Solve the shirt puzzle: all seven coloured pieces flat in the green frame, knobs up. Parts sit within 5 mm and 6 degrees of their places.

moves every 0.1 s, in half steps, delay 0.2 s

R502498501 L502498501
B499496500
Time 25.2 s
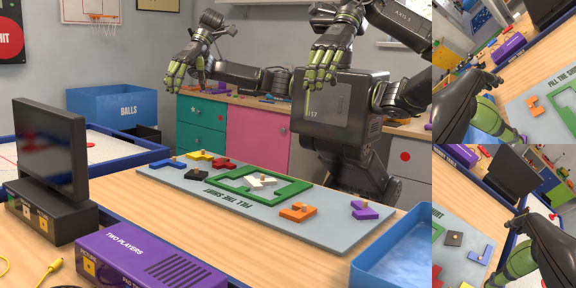C516 R484544556501600501434501425096t515488623i521606624m504606625r487607622l472604602e488533639 L565527489500600500567500574096t515512623i521394624m504394625r487393622l472396602e649515496

B497486500
B493473500
B490461500
B487451500
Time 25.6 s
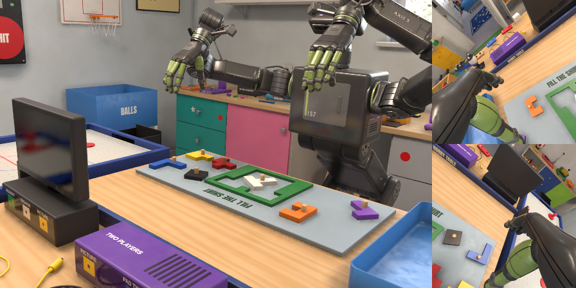C516 R483544557500600501434501425096t515488623i521606624m504606625r487607622l472604602e487533641 L564528491499600500567500574096t515512623i521394624m504394625r487393622l472396602e647515498

B486444500
B486442500
B486444500
B487448500
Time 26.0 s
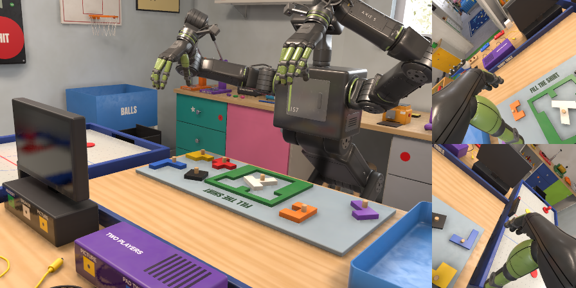C516 R471544575501600501434501425096t515488623i521606624m504606625r487607622l472604602e476533659 L552527509500600500567500574096t515512623i521394624m504394625r487393622l472396602e636515515

B489456500
B492467499
B495479499
B498492500
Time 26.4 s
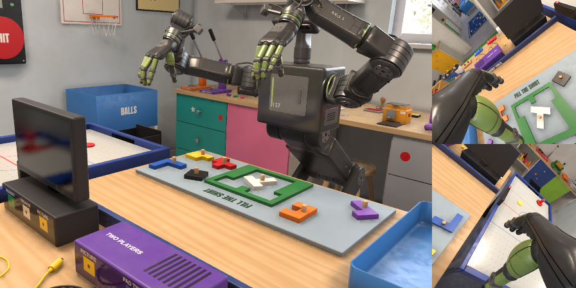C516 R456544596501600501433501425096t515488623i521606624m504606625r487607622l472604602e463533677 L537527530500600500567500574096t515512623i521394624m504394625r487393622l472396602e623515534

hold
hold
hold
hold
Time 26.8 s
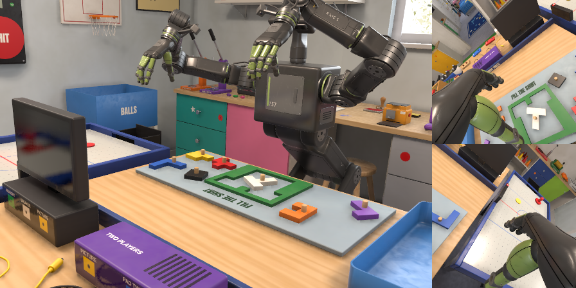C516 R455544598501600501434501425096t515488623i521606624m504606625r487607622l472604602e460533681 L536527531500600500567500574096t515512623i521394624m504394625r487393622l472396602e620515539

hold
hold
hold
hold
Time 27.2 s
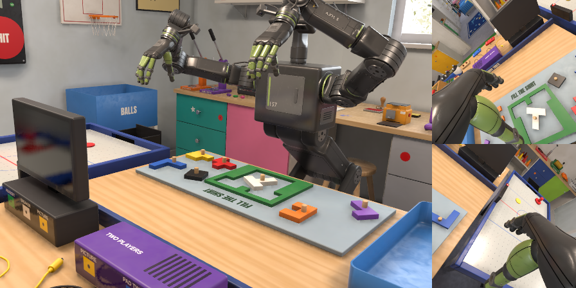C516 R455544599501600501433501425096t515488623i521606624m504606625r487607622l472604602e460533682 L536527532500600500567500574096t515512623i521394624m504394625r487393622l472396602e620515538

hold
Li501500500r500511501l500502501
Li502500500m501500500r500542494l502524507
Li502500500m502500500r502563467l506554496
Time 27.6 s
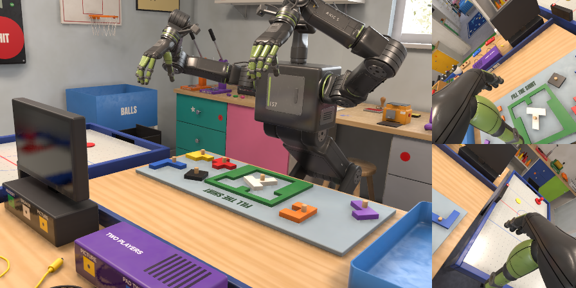C516 R455544598501600501433501425096t515488623i521606624m504606625r487607622l472604602e460533682 L536527532500600500567500574096t515512623i521394624m504394625r487393622l472396602e620515539

Lr503550448l507560468
Ll505538455
Ll501511465
Ll500500486
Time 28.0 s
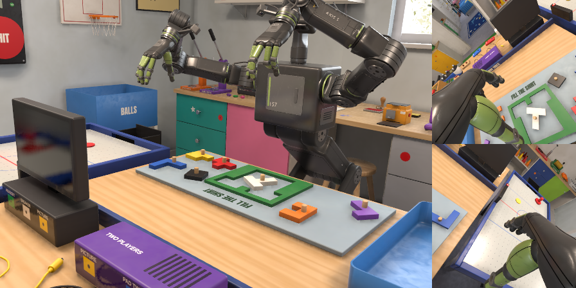C516 R455544598501600501433501425096t515488623i521606624m504606625r487607622l472604602e460533682 L536527532500600500567500574096t515512623i523394624m506394625r490460580l478459586e620515539

Lt500499500i501501500m500501500r500499495l500499494
L494498504t500488501i500515501m500512500
L480500510i500515501
L456518519500498500500t500486501i500513500m500512500
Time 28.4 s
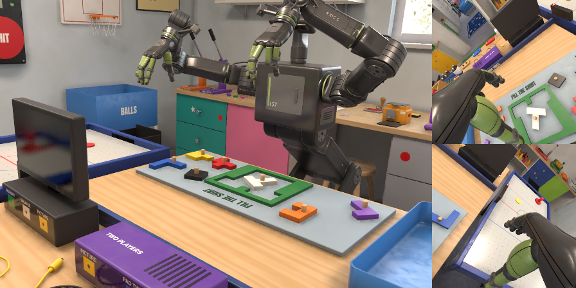C516 R455544598501600501433501425096t515488623i521606624m504606625r487607622l472604602e460533682 L536527532500600500567500574096t515511623i524396625m506395625r490460568l478462561e620515539

L432546528500496500500t500488500i500511500m500512500
L417568534500496500500t500487500i500512500m500512500
L415578535500496500500t500488500i500512500m500512500
L415584535499496502500t500489500i500512500m500512500e426518507
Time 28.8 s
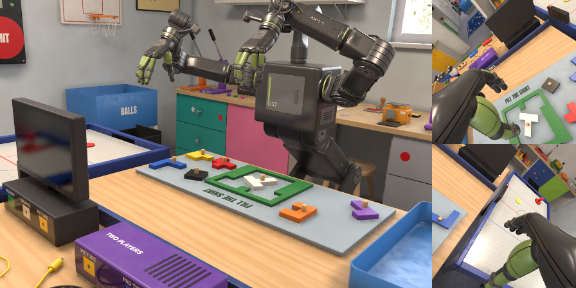C516 R455544598501600501433501425096t515488623i521606624m504606625r487607622l472604602e460533682 L524534537500600500566500575065t515493624i523415625m506412625r490460566l479461560e612515539

L415584535499494502500t500490500i500512500m500512500
L417582536t500491500i500505500m500512500
L417584536500496500500t500492500i500504500m500505500
L415584533500496500500t500497500m500504500
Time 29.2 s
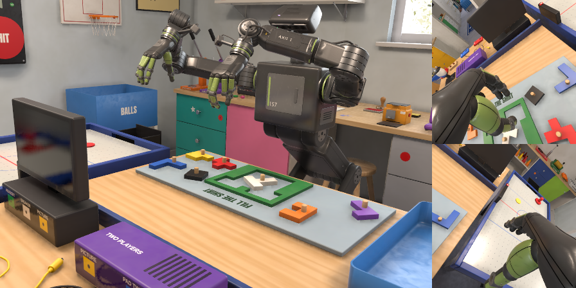C516 R455544599501600501433501425096t515488623i521606624m504606625r487607622l472604602e460533682 L505552544500600500563500577036t515480624i523431626m506428625r490460566l479461560e596520540

L415584533499496502500i500501500m500501500
L417588534499496502500t500495499i500503499m500504499r500500499l500499499e417540540
L417592534499496502500t500499500i500501500m500501500r499500500e419544547
L432586528499496502500t500495499i500503499m500503499r500500499e431546545
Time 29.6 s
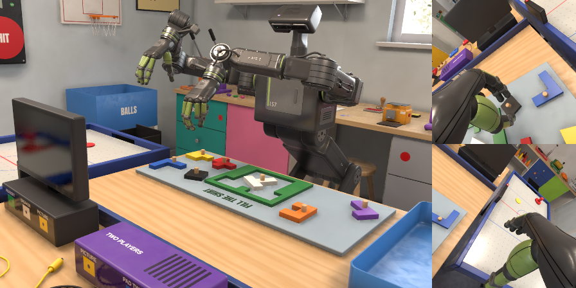C516 R455544599501600501433501425096t515488623i521606624m504606625r487607622l472604602e460533682 L486571552500600501561499579027t515475624i523433625m506433625r490460566l479461560e578528546

L454572519t500501500i500499500m501499500r500500501l501500501
L476544509
L493518502
hold
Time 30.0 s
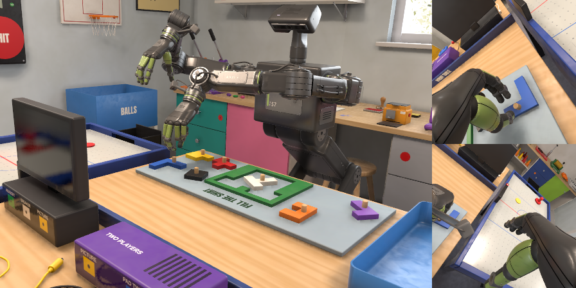C516 R455544599501600501433501425096t515488623i521606624m504606625r487607622l472604602e460533682 L473589557501600501559499581023t515472624i523434625m506434625r490460566l479461560e563537555

Lr500500499
hold
hold
L504496501
L506494500
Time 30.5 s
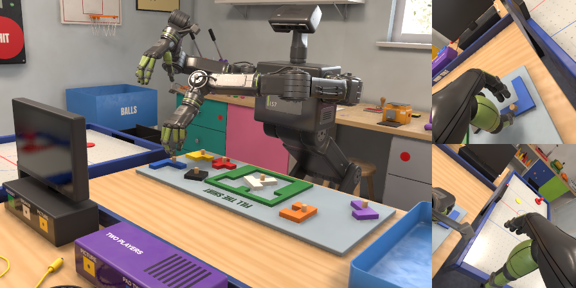C516 R455544599501600501433501425096t515488623i521606624m504606625r487607622l472604602e460533682 L472590557500600500559500581025t515473624i523433625m507434625r490460566l479461560e562539556

hold
hold
hold
L500512500498498499500t500496500i500503500m500504500
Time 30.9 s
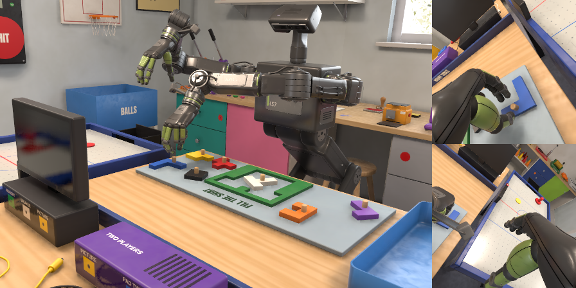C516 R455544599501600501433501425096t515488623i521606624m504606625r487607622l472604602e460533682 L473589557500600500559500581025t515473624i523433625m507434625r490460566l479461560e563539555

L498524499
L498530499t500496500i500504500m500505500
L500526500t500497500i500504500m500505500
L504516501t500497500i500504500m500505500
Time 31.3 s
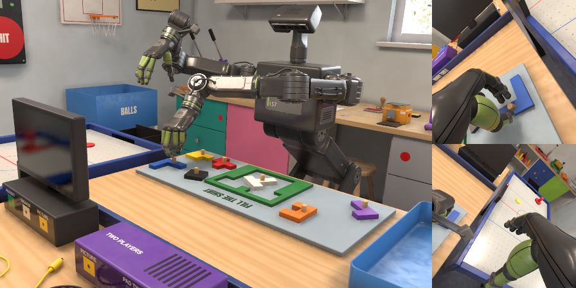C516 R455544599501600501433501425096t515488623i521606624m504606625r487607622l472604602e460533682 L472593557500600500559500581019t515470624i523436625m507437625r490460566l479461560e562540556

Lt500497500i500504500m500505500
L503498499t500497500i500504500m500505500
Lt500497500i500504500m500505500
Lt500501500i500504500m499500500
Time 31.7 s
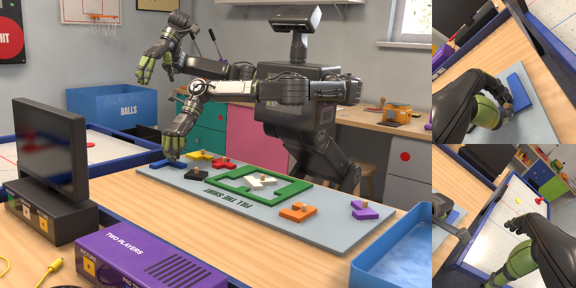C516 R455544599501600501433501425096t515488623i521606624m504606625r487607622l472604602e460533682 L472596557500600500559500581010t515467624i523441625m507443625r490460566l479461560e562542556

Li500504500
Li500505500
Li500505500
Lt500495499i500501499m500502499l500500499
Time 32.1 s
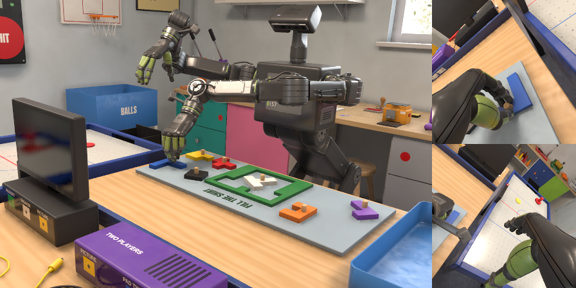C516 R455544599501600501433501425096t515488623i521606624m504606625r487607622l472604602e460533682 L472596557500600500559500581009t515468624i524445625m506444625r490460566l479461560e562542556

Lm500503499r500500497l500500497
Lt500494499i499500499
Lt500496499m500503499r500500497l500500497
Lr500499498
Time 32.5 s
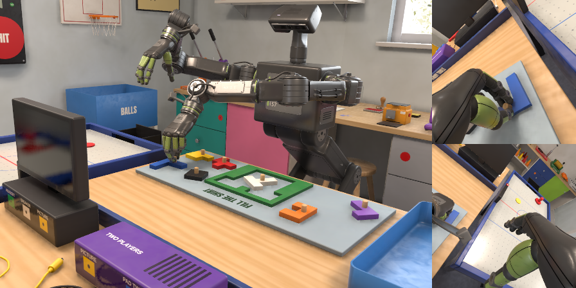C516 R455544599501600501433501425096t515488623i521606624m504606625r487607622l472604602e460533682 L472596557500600500559500581006t515466624i524447625m506444625r490460564l479461558e562542556

L504496501r500499498l500499498
L502484501
L503470499
L503458499
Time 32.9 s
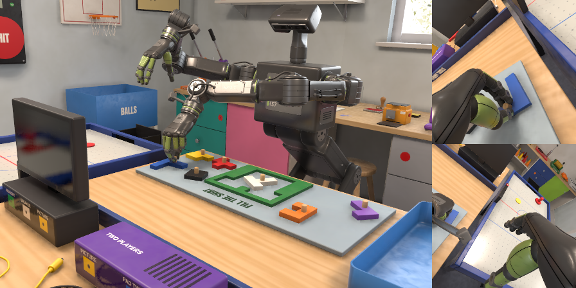C516 R455544599501600501433501425096t515488623i521606624m504606625r487607622l472604602e460533682 L472596557500600500559500581006t515466624i523447625m506444625r490459561l479460555e562542556

L504452499500502500500t500497500i500501500e504474501
L519458494500512500500l500501501e520476483
L539468485500524500500e547482461
L569478470502542501500t499497499r500500501e586492431
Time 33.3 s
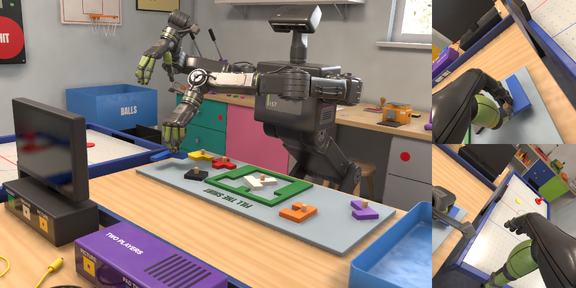C516 R455544599501600501433501425096t515488623i521606624m504606625r487607622l472604602e460533682 L472587557500600499560500580006t515466624i523447625m506444625r490459561l479460555e562538556

L598482458504556501500e622500416
L615490451504564501500e645512419
L614496453502566501500e643524437
L612498453502566501500i500500499e636526456
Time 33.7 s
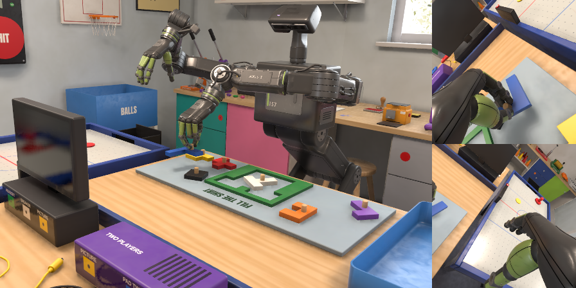C516 R455544598501600501433501425096t515488623i521606624m504606625r487607622l472604602e460533682 L488583550500600500583500556006t515466625i523447625m506444625r490459562l478461556e580536543

L612498453502566501500
L615498451504566501500
L615498451504566501500
L613500451502564501500
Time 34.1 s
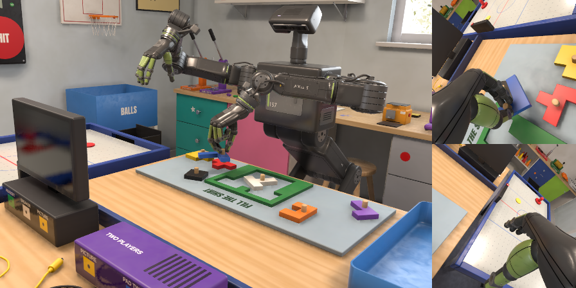C516 R455544599501600501433501425096t515488623i521606624m504606625r487607622l472604602e460534682 L512583539500600501599500510006t515466624i524447624m506444625r490459562l478461556e609541532

L612500453502566501500
L612504453502566501500
L610508454502564501500e542516507
L585516465504552501500e522506503
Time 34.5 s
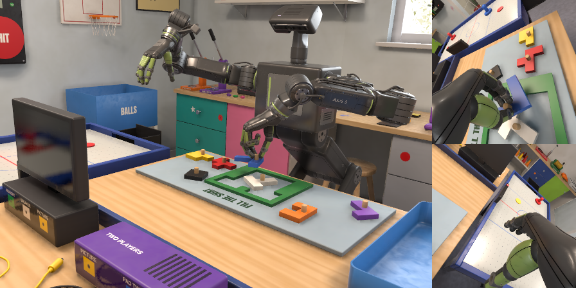C516 R455544598501600501433501425096t515488623i521606624m504606625r487607622l472604602e460533682 L536583528499600502593502463006t515466624i524446624m506444625r490459562l478461556e629548532

L556520476502538501500e506508502
L529528488501522498500e498512499
L509532499
L501524503
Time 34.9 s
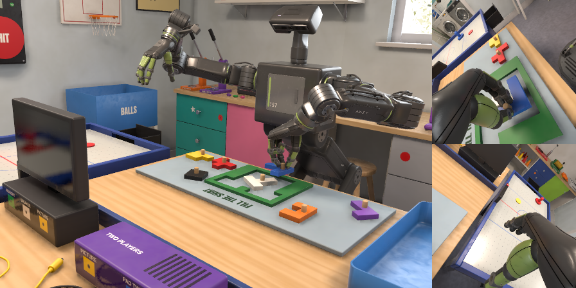C516 R455544598501600501433501425096t515488623i521606624m504606625r487607622l472604602e460534682 L552587521498600503575503434006t515466624i524446624m506444625r490459562l478461556e635551533

L501506503
hold
hold
hold
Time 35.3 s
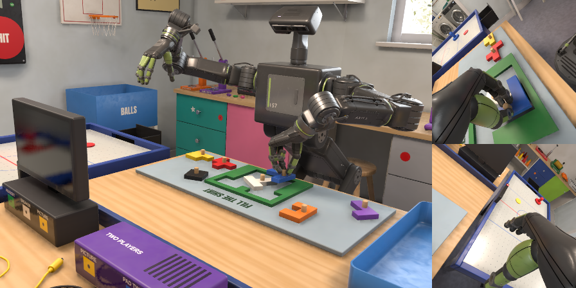C516 R455544598501600501433501425096t515488623i521606624m504606625r487607622l472604602e460534682 L553591521499600503574503433006t515466624i524446624m506444625r490459562l478461556e635552533

hold
L499498502
hold
L499498502
L499498502
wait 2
L500498500504500501500
L501500496513498500500
L501502496515498499500
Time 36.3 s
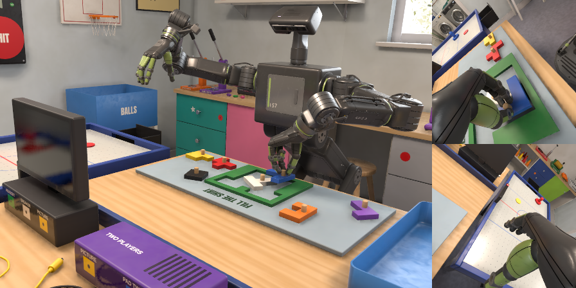C516 R455544598501600501433501425096t515488623i521606624m504606625r487607622l472604602e460534682 L552591521499600503574503433006t515466624i524446624m506444625r490459562l478461556e635552533

L501502498
L500502500
L501504503
L501508503
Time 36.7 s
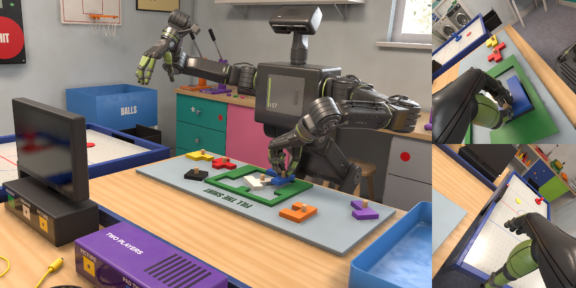C516 R455544598501600501433501425096t515488623i521606624m504606625r487607622l472604602e460534682 L552592520499599511575508434006t515466624i524446624m506444625r490459562l478461556e633553533

L501510503
L502510501
L506506502
L508504502
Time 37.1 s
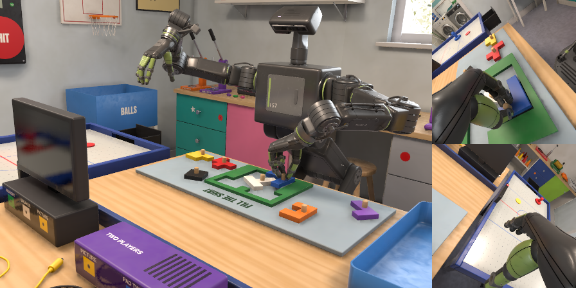C516 R455544598501600501433501425096t515488623i521606624m504606625r487607622l472604602e460534682 L552595520499599511575508434006t515466624i524446624m506444625r490459562l478461556e633554533

L506502502
L504502501
hold
L501500503t501497499
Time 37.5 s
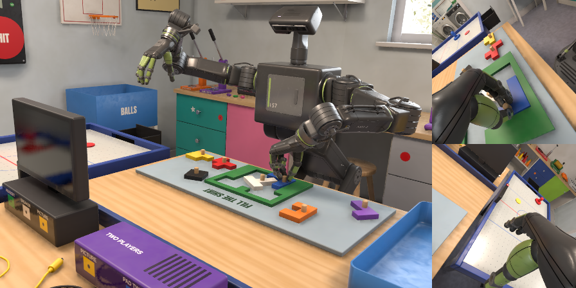C516 R455544598501600501433501425096t515488623i521606624m504606625r487607622l472604602e460534682 L553596520499599511575508434006t515466624i524446624m506444626r490459562l478461556e634555533

hold
hold
Lt501498499m500502499
L501496503t500499500m500501500
Lt500501500i500499500m500499500
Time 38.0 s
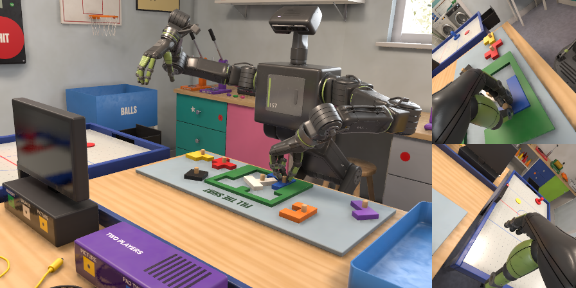C516 R455544598501600501433501425096t515488623i521606624m504606625r487607622l472604602e460534682 L553596520499599511575508434006t515466624i524447624m506444626r490459562l478461556e634555533

L501494503t500503500i500497500m500497500
L501476503t500505500i500494500m500495500
L499458504t500507500i500490501m500490500r500500502l500500502
L484456516t500504500i500491501m500493500
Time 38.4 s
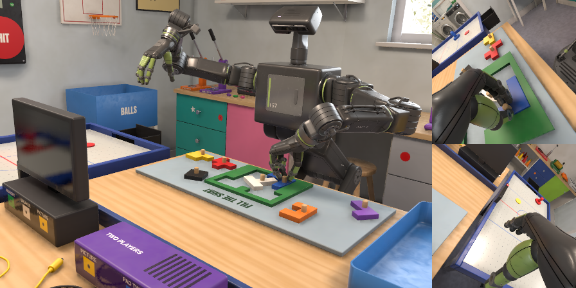C516 R455544598501600501433501425096t515488623i521606624m504606625r487607622l472604602e460534682 L554595521500599511575507434010t515468624i523445624m506441626r490459562l478461556e634555533

L466464533498500499500i500494501r500500502
L438472560496500501500i500497500r500500502l501500502e468486494
L416480584496502501500e450486492
L405486597496502501500r500501501e437486492
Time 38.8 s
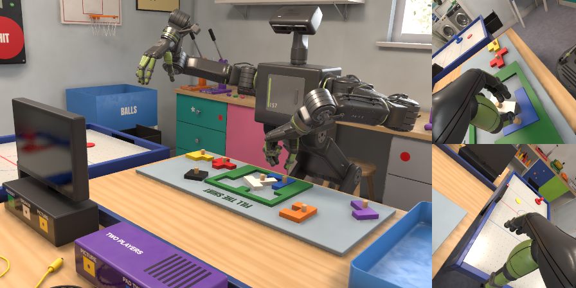C516 R455544598501600501433501425096t515488623i521606624m504606625r487607622l472604602e460534682 L549587525500600510575507434024t515473624i523435625m506434626r490459564l478461558e632552532

L402494598496502501500r500501501
L403494597496502501500
L406496595496500501500
L406496595496500501500e406486511
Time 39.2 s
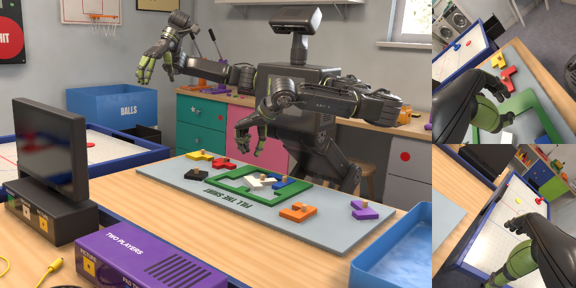C516 R455544598501600501433501425096t515488623i521606624m504606625r487607622l472604602e460534682 L528585546500600506574504432025t515473624i524434625m506433626r490460566l479461559e620550531

L406498595495502503500e401482518
L404504595495502503500e401484526
L409512592496502501500
L431518570496500501500
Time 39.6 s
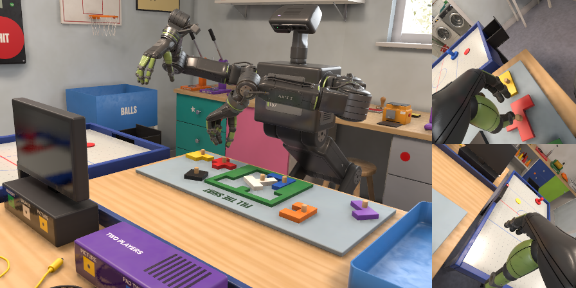C516 R455544598501600501433501425096t515488623i521606624m504606625r487607622l472604602e460533682 L510585564500600503573502432025t515473624i524434625m506433626r490460566l479461559e599547534

L458522543
L483514520499500502500
hold
L503498499499500502500
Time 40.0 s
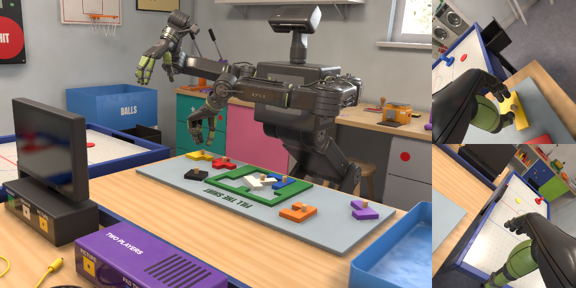C516 R455544599501600501433501425096t515488623i521606624m504606625r487607622l472604602e460533682 L494589579501600500573500431025t515473624i524434625m506433626r490460566l479461559e582547540

hold
L503500499t500495500i500504500m500506499
L503512499
L503524499i500504500m500505500
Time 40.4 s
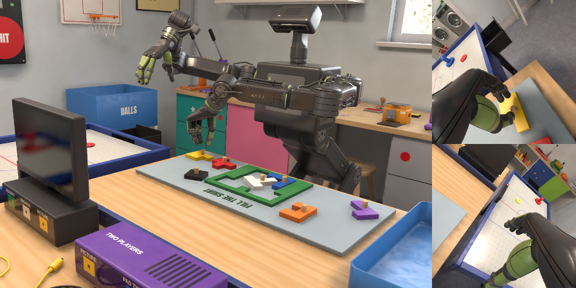C516 R455544599501600501433501425096t515488623i521606624m504606625r487607622l472604602e460533682 L494590580500600500573500431024t515473624i524434625m506434626r490460566l479461559e582547541

L504530499t500496500i500504500m500504500
L504526499t500496500i500504500m500504500
L504516501t500496500i500504500m500505500
Lt500496500i500504500m500505500
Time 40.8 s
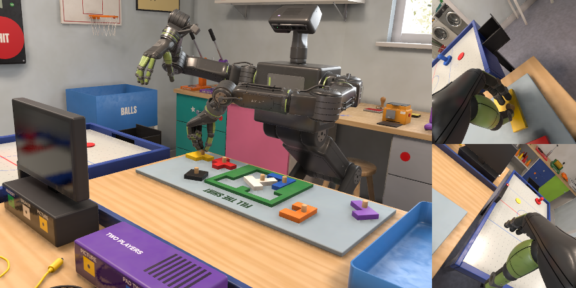C516 R455544599501600501433501425096t515488623i521606624m504606625r487607622l472604602e460533682 L494594580500600500573500431014t515468624i524439625m506440625r490460566l479461559e582550540

L502498501t500501500i500504500m501500500
Li500505500m500499500
Lt500496499i500501500m500502499
Lt500492498m500504499r500499498l500500498
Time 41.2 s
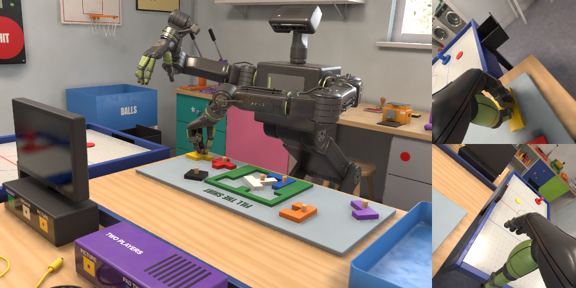C516 R455544599501600501433501425096t515488623i521606624m504606625r487607622l472604602e460533682 L494596580500600500573500431007t515466625i524443625m506444626r490460566l479461559e582551540

Lr500500497
Lt500494499i499501499l500500497
Lt500495499r500500497
L504496499l500499498
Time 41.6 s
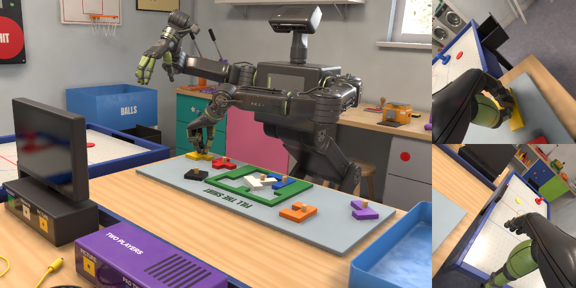C516 R455544599501600501433501425096t515488623i521606624m504606625r487607622l472604602e460533682 L494596580500600500573500431006t515464624i524443626m507444626r490460564l479461558e582551540

hold
hold
hold
L502484501
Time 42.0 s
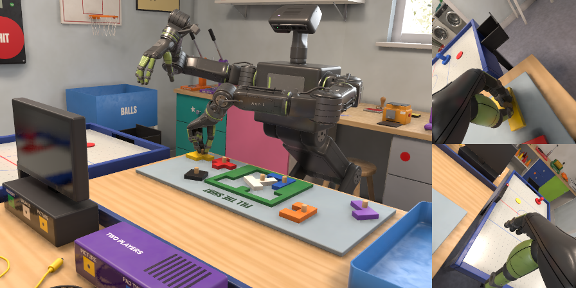C516 R455544599501600501433501425096t515488623i521606624m504606625r487607622l472604602e460533682 L494596579500600500573500431006t515464625i523443625m507444626r490460561l478460555e582551540

Re502500501 L502470501e498480499
L502458501t500496499r499499499e497474501
L504452499500498500500e497474501
Re499504496 L508456490500488500500e512472496
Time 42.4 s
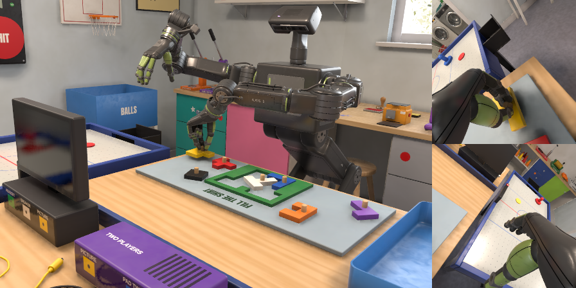C516 R455545599501600501433501425096t515488623i521606624m504606625r487607622l472604602e460533682 L494593580500600500573500431006t515464625i523443625m507444626r490460561l478460555e582549540

L514470477500472500500r500500501
L523478461501452498500t500497499i500501500
L531482445499436497500l501501501
L535490438499430497500
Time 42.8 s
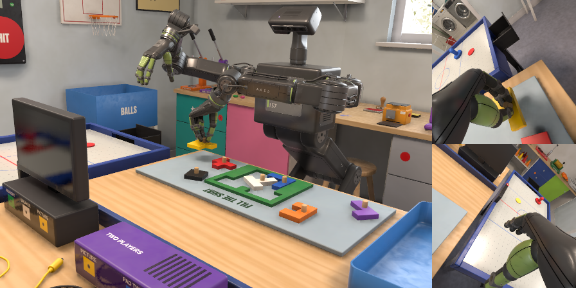C516 R455544599501600501433501425096t515488623i521606624m504606625r487607622l472604602e460534682 L496585576500600500582500443006t515465625i523443625m507444626r490459561l478460555e585543539

L533494437498428499500e552460490
L533496439499428497500e544458495
L533496439499428497500
L535498440497428497500
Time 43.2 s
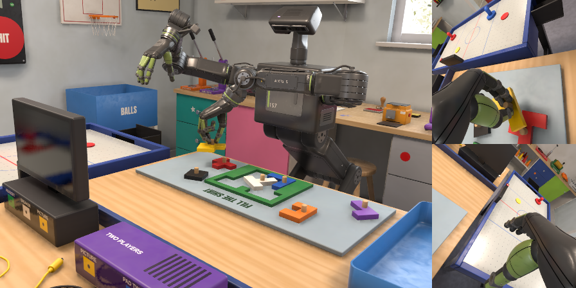C516 R455544599501600501433501425096t515488623i521606624m504606625r487607622l472604602e460534682 L503583563502600500600498491007t515465625i524443626m507444626r490459562l479460556e597535536

L535498440497428497500
L533496437497428497500
L533496439497428497500
L533496439497428497500e493478508
